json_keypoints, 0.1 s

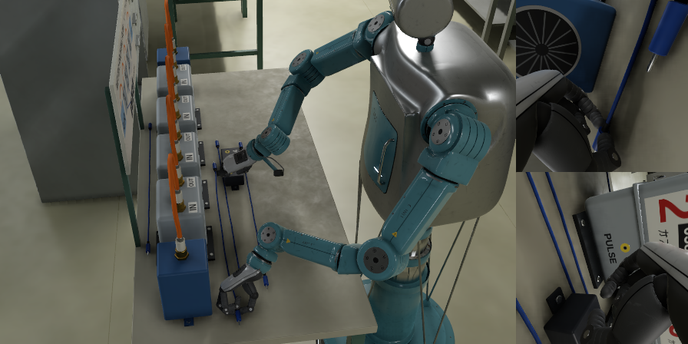R 487 -257 51, 8 -53 -84, 99 15 0, 8, tips 17 30 107, 18 63 108, 7 43 74. L 526 241 0, 1 54 -84, -100 -1 -1, 1, tips 18 -35 106, 19 -58 107, 7 -43 70. Base. Camera 587 1148 1204, -10 -77 -63, -99 13 -1
{"right": {"points": [476.8, -193.5, 152.5, 472.7, -259.5, 51.4, 500.6, -255.4, 51.5], "thumb": [17.3, 30.2, 106.6], "index": [17.7, 63.4, 107.6], "middle": [6.7, 43.4, 74.2]}, "left": {"points": [524.9, 176.0, 100.5, 515.4, 241.1, -0.4, 536.3, 241.2, -0.1], "thumb": [17.6, -34.6, 105.8], "index": [18.7, -57.6, 107.3], "middle": [6.6, -43.5, 70.3]}, "base": [0.0, 0.0, 0.000]}

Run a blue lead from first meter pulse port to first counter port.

{"right": {"points": [477.1, -193.4, 152.4, 473.0, -259.4, 51.3, 500.7, -255.3, 51.3], "thumb": [17.3, 30.7, 105.9], "index": [17.1, 63.5, 107.6], "middle": [6.6, 43.5, 73.7]}, "left": {"points": [523.9, 176.5, 98.0, 514.3, 241.7, -2.7, 534.3, 241.9, -2.6], "thumb": [19.6, -51.6, 95.7], "index": [21.7, -41.1, 97.5], "middle": [6.6, -43.5, 67.4]}, "base": [0.2, 0.0, 0.000]}
